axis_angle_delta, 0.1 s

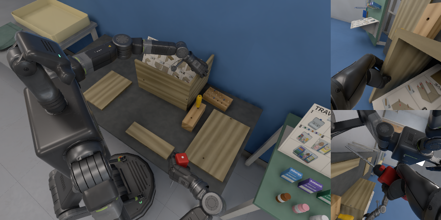R 301 -262 305, 46 81 -37, -85 52 8, 0, tips 17 40 119, 20 54 121, 4 43 119, -12 49 119, -29 60 109. L 718 144 225, 47 22 -86, -31 95 8, 9, tips 16 -35 124, 21 -60 126, 5 -58 125, -12 -55 121, -27 -55 109. Base. Camera 122 -471 1050, 28 49 -83, 87 -50 0

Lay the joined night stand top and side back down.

right position: -0.2 0.5 0.5; rotation: 0.52 -0.66 0.55 4.5; thumb: 0.3 3.4 -1.9; index: 0.0 -1.8 -0.8; middle: 0.0 -0.3 -0.2; ring: 0.0 0.1 0.0; little: 0.1 -0.3 -0.1
left position: 0.0 0.0 0.0; rotation: -0.21 -0.65 -0.73 0.1; gripper: 0.0; thumb: 0.2 -4.7 -2.9; index: -0.2 3.0 -1.5; middle: 0.0 1.6 -0.8; ring: 0.1 0.8 -0.3; little: 0.0 0.0 0.0
base: 0.0 0.0 0.0
